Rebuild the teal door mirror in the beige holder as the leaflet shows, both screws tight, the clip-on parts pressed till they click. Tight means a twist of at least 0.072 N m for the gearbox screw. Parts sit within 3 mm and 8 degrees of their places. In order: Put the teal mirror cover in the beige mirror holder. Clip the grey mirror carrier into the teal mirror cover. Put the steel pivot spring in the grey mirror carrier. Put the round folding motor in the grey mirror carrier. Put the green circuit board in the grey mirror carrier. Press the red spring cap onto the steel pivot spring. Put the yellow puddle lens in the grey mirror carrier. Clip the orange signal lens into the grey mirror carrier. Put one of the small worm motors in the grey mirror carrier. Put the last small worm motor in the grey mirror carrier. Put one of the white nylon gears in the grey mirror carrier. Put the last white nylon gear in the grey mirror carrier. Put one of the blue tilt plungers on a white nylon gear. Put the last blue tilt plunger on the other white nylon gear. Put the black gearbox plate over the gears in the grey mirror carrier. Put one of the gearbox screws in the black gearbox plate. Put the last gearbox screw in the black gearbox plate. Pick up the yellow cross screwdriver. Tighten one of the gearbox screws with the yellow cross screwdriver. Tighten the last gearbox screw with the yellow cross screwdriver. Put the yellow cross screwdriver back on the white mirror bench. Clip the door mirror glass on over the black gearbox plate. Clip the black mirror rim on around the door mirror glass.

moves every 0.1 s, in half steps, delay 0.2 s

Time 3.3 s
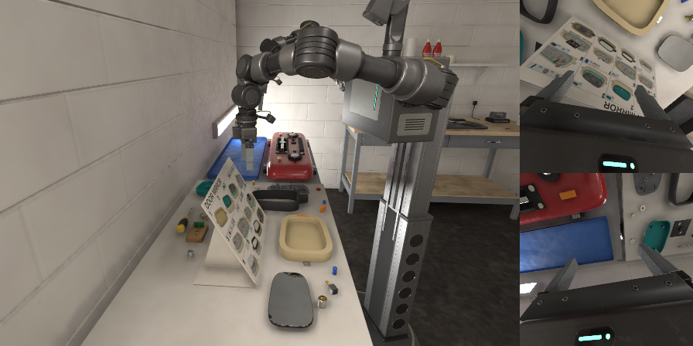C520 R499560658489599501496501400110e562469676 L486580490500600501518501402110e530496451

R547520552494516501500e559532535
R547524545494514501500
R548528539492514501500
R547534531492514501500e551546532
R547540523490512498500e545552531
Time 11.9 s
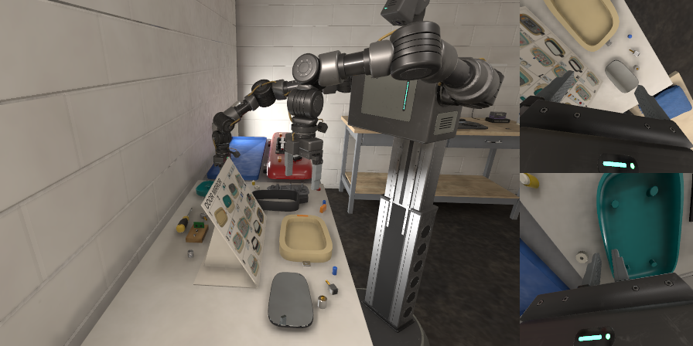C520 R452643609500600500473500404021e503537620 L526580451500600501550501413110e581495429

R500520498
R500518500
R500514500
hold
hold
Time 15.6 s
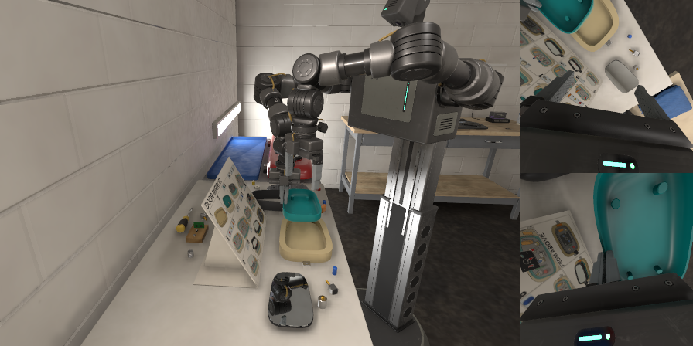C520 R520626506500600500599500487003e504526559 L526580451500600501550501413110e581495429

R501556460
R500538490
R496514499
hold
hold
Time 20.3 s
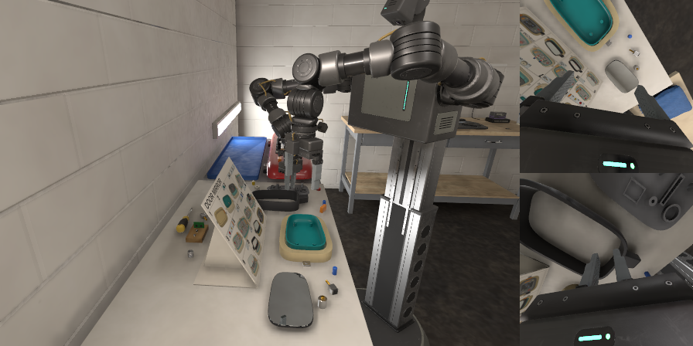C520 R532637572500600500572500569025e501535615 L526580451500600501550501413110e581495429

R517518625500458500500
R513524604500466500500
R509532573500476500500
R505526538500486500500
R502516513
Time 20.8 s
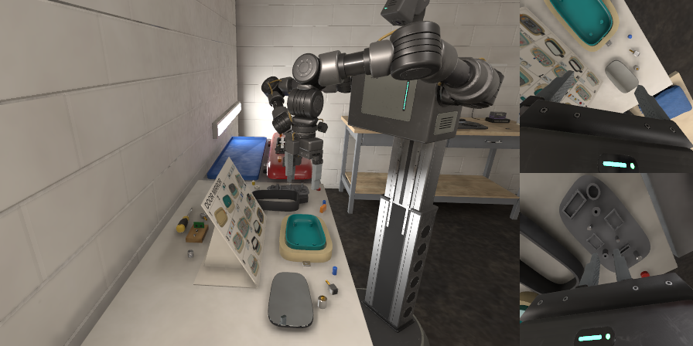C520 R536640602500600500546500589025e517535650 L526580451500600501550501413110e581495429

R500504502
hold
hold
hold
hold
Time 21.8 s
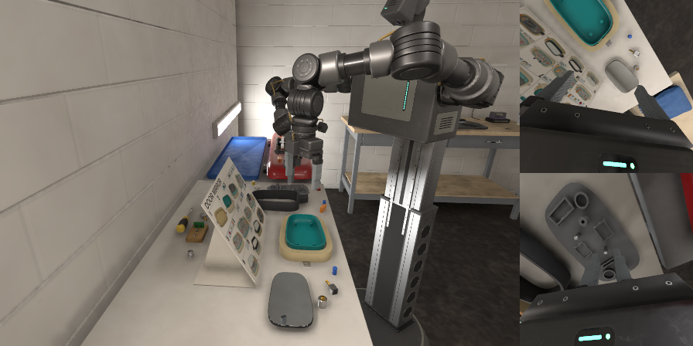C520 R537644607500600500540500592025e521535655 L526580451500600501550501413110e581495429

R502508498
R501518496
R501528496
R500530500
R500530500
R500528500
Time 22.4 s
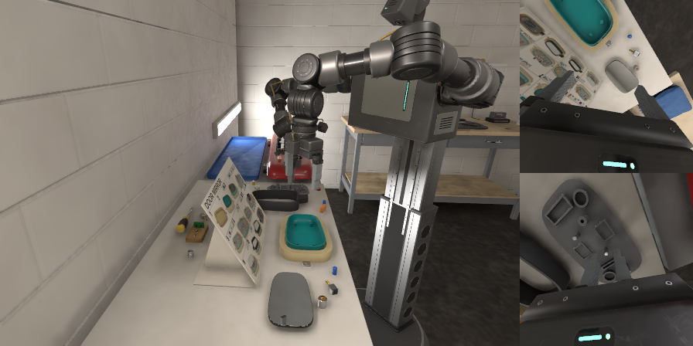C520 R537647606500600500540500592025e520537653 L526580451500600501550501413110e581495429

R500518500
R500508500
hold
hold
R502500500500500500475
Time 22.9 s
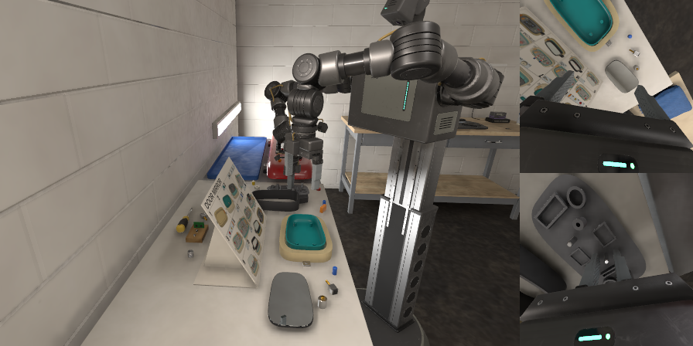C520 R537652606500600500540500592025e519540651 L526580451500600501550501413110e581495429

hold
hold
R500500500
hold
hold
hold
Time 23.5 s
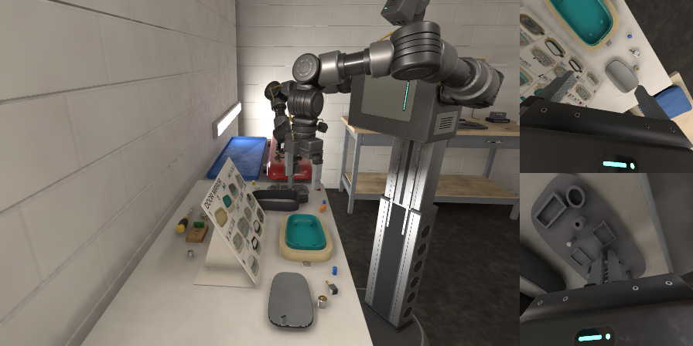C520 R537652606500600500540500592007e520541651 L526580451500600501550501413110e581495429

hold
R501476496500502500500 L516516491500512500500e511498486
R501448486500506500500 L534534480500526500500e520504469
R502420458500516500500 L560558464500544500500e534516447
R504408425500528500500 L575574455500556500500e545528435
R504418391502540500500 L587586447500564500500e549534434
R502438368502550500500 L585586449500564500500
R502462356502556500500 L567570458500552500500
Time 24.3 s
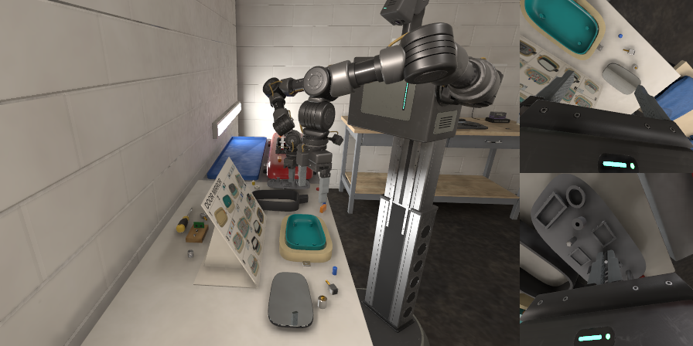C520 R537640600500600499549501587007e516536648 L535590446500600500527500404110e586498421

R501478354502558500500 L546550472500536500500
R503486354500558500500 L525524486500518500500
R504488356500558500500 L511508498
R507488355498558500500
R507488355498558500500
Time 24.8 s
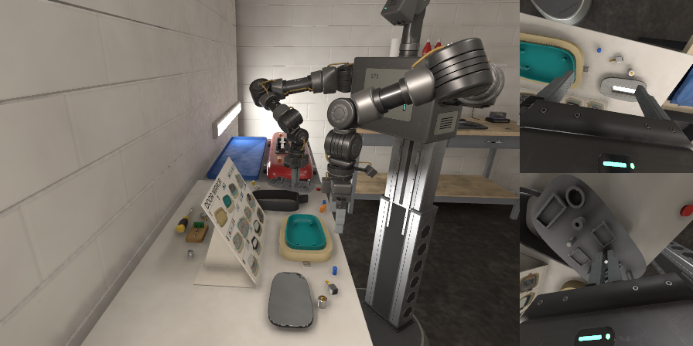C520 R537630567500600501582500558007e499535606 L549605437500600500489500401110e595504410

R505488352498558500500e518488361
R505486352500558500500
R505486354500558502500
R504488356500558502500e539478377
R504496356498558502500e547478381
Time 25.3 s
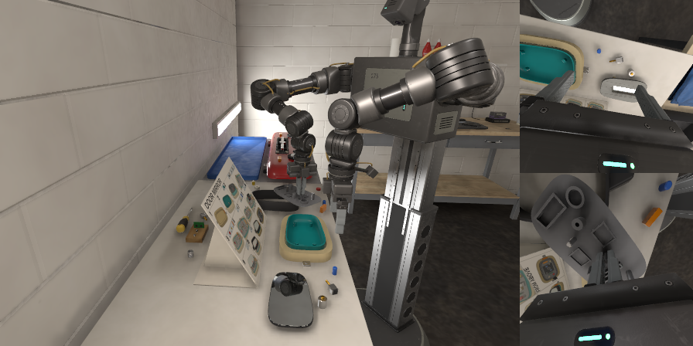C520 R539628532500600501599500513007e501533571 L549605437500600500489500401110e595504410

R502504356498558500500
R504526367498552500500
R503546385498546500500
R502558425498530502500
R499556461498516502500
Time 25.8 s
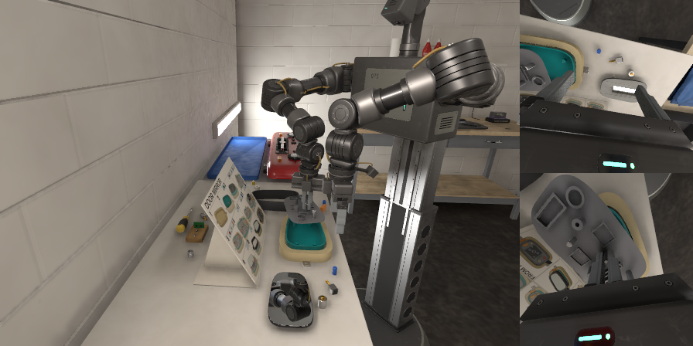C520 R540628497501600501594500466007e512532544 L549605437500600500489500401110e595504410

R500536490
R500516502
hold
hold
R500500500502500500500
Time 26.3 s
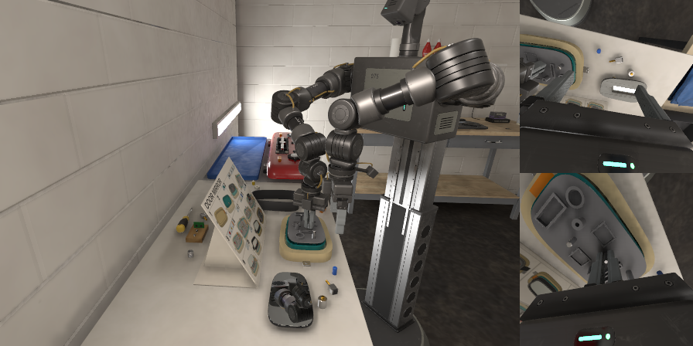C520 R540639487500600500588500452007e520541537 L549605437500600500489500401110e595504410

hold
hold
hold
hold
hold
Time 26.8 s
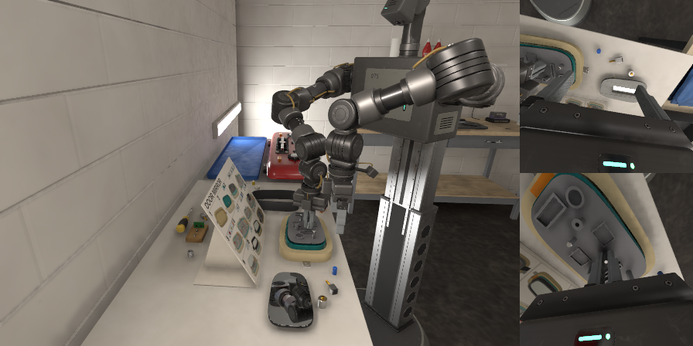C520 R540639487500600500588500453007e520541536 L549605437500600500489500401110e595504410

R500498502
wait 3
R500500502500502500500
R500504500
R500508500
R500512498
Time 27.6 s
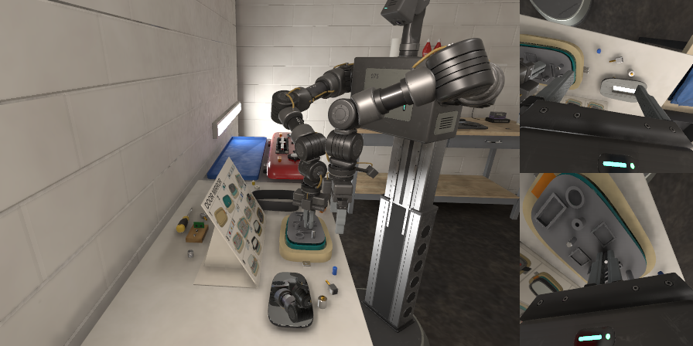C520 R540639487500600500588500452007e520541536 L549605437500600500489500401110e595504410

R500512500
R500512500
R500510500
R500512500
R500512500
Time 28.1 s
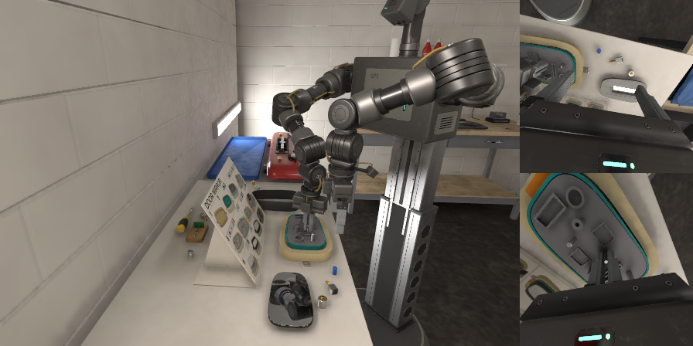C520 R540642487500600500588500452007e521543536 L549605437500600500489500401110e595504410

R500512500
hold
hold
hold
R500506502
R500510500
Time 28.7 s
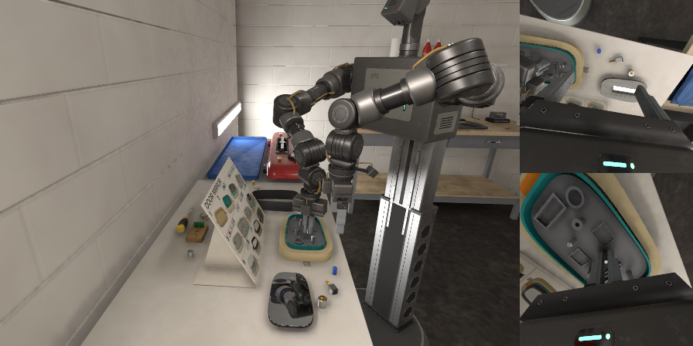C520 R540644487500600500588500452007e521545536 L549605437500600500489500401110e595504410

R500514500
R500518502
hold
hold
R500514502
R500508500
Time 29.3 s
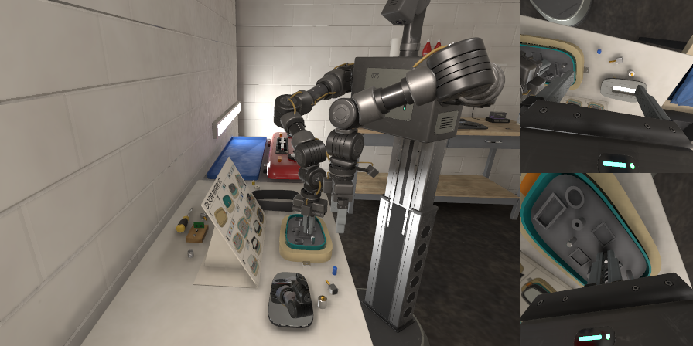C520 R540644487500600500588501452007e522545536 L550605437500600500489500401110e595504410

R500504500
R500502500
R500500500
hold
hold
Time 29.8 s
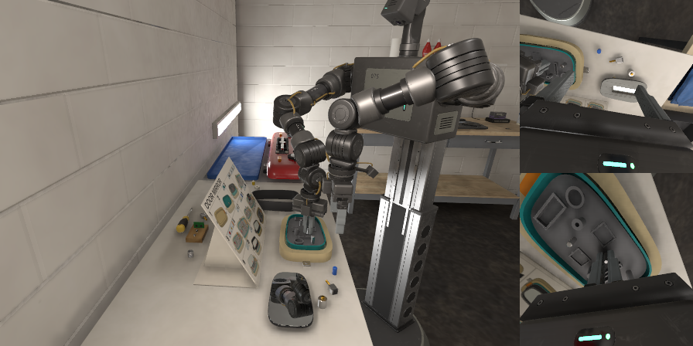C520 R540644487500600500588500452007e521545536 L549605437500600500489500401110e595505410

hold
R502502500500500500510
R502502500500500500509
hold
R500500500
R500496500
R500478502
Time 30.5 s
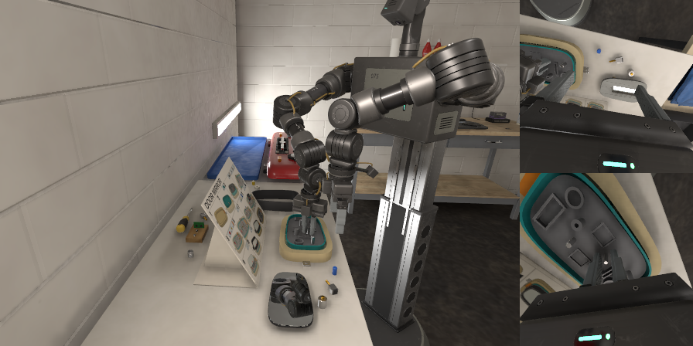C520 R540645487500600500588500452016e521545536 L549605437500600500489500401110e595504410

R497456506
R490438521500492500500
R482430543500482500500
R468434575500468500500
R457444598500458500500e438446584
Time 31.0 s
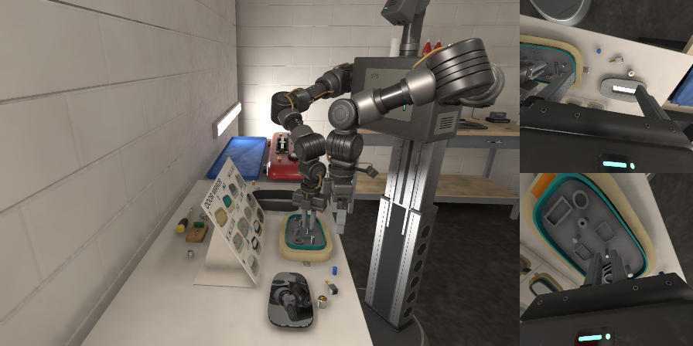C520 R539638488500600500588500453016e519541538 L549605437500600500489500401110e595504410

R454452607500454498500e440444595
R457458602502456498500
R467466579502466500500
R478476555502476500500
R489488528
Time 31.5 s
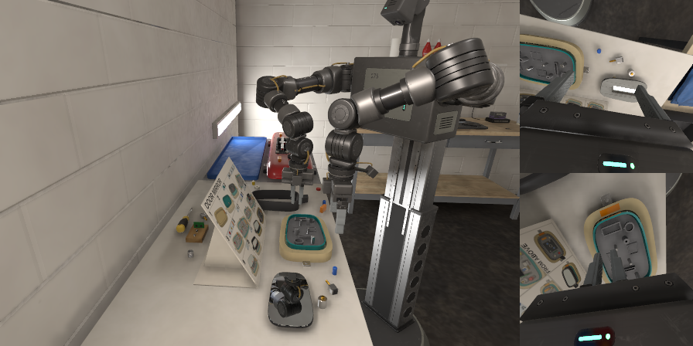C520 R530624509500600500599500483016e505528557 L549605437500600500489500401110e595504410

R494496511500494498500
hold
R500500500500500500500
hold
hold
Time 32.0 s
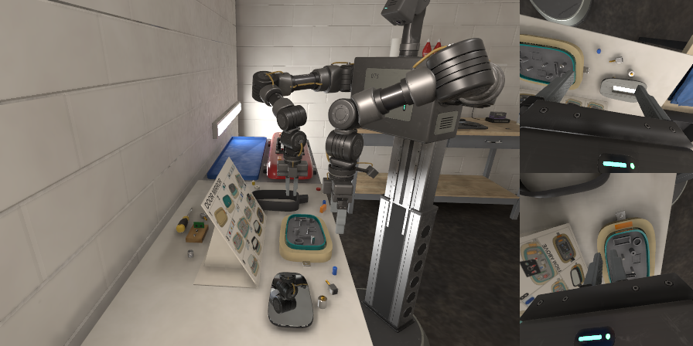C520 R527621517500600500600500494016e502525565 L549605437500600500489500401110e595504410

hold
hold
B501500501
B507500507
B519500519
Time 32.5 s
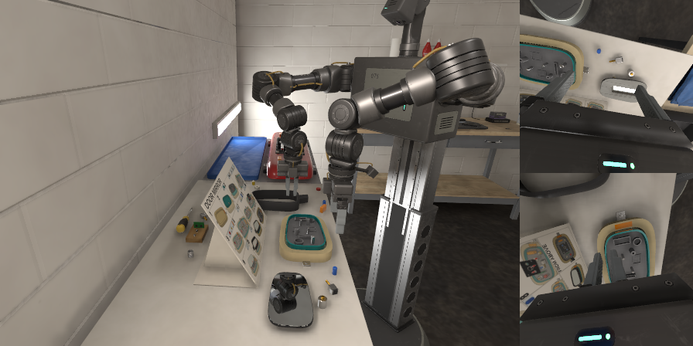C520 R527621517500600500600500494016e502525565 L549605437500600500489500401110e595504410

B533501530
L496506489 B545501539
R492506488 B553502546
B559502553
B559502555
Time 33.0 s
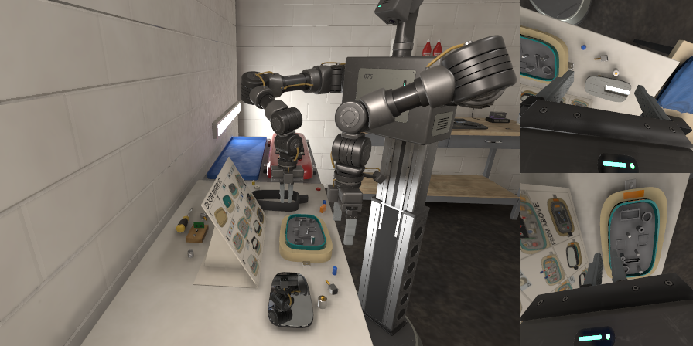C520 R519621497500600500600500504016e490525546 L549604420500600500500500400110e597504400

B556502553
B548502548
B538501538
B525501525
B511500511
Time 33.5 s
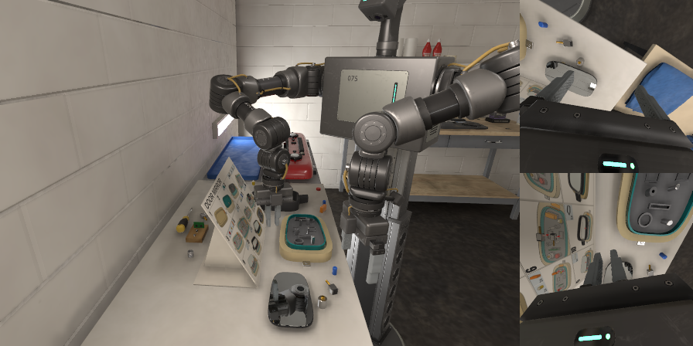C520 R506621458500600500597500523016e470525501 L551605388500600500518500402110e602504378

R502496511 L500494512
hold
hold
hold
L499504492
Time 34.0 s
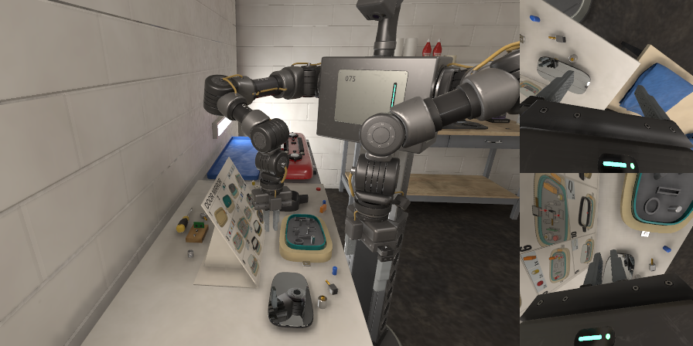C520 R505621454500600500597500525016e466525491 L551604385500600500521500402110e603504373

R499502496
hold
hold
R499474504500500500521
R494446501
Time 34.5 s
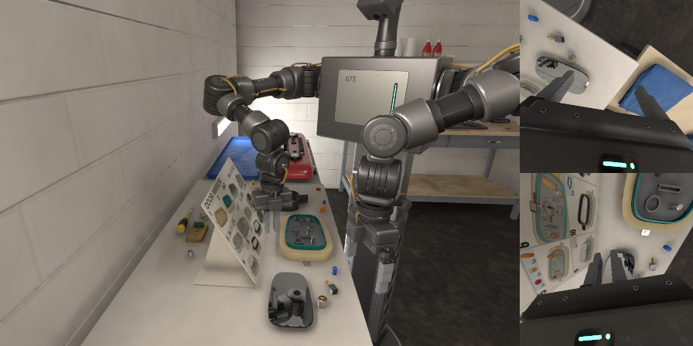C520 R505621452500600500597500526016e466525490 L551605384500600500521500402110e603504373

R477410502500504500500e487412518
R460390507500506500500e484390532
R434384516500510500500e473390558
R414392523500512500500e472402572
R393408527500516500500e472414582
